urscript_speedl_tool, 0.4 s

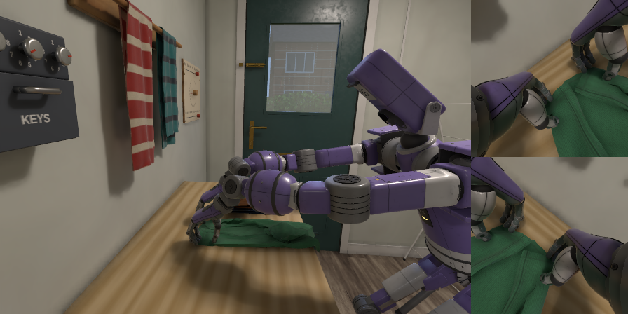R -84 430 860, 0 100 -6, -100 0 -8, 36, tips 15 22 124, 21 72 125, 4 72 125, -13 73 121. L -87 431 731, 1 100 6, 98 1 -20, 35, tips 15 -22 124, 21 -72 125, 4 -72 125, -13 -72 122. Base. Camera 449, 0 21 98, 100 -2 0

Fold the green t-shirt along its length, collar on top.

speedl(in_tool([-0.001, -0.005, 0.001, 0.00, 0.00, 0.00]), a=5) # right
rq_move(207) # right
set_thumb([0.002, 0.038, -0.008]) # right
set_index([0.000, -0.020, -0.003]) # right
set_middle([0.000, -0.010, -0.003]) # right
set_ring([0.000, -0.014, 0.000]) # right
speedl(in_tool([0.001, 0.003, 0.000, 0.00, 0.00, 0.00]), a=5) # left
rq_move(214) # left
set_thumb([0.002, -0.044, -0.010]) # left
set_index([0.000, 0.022, -0.005]) # left
set_middle([0.000, 0.012, -0.002]) # left
set_ring([0.000, 0.014, 0.000]) # left
set_base([0.000, 0.000, 0.000])
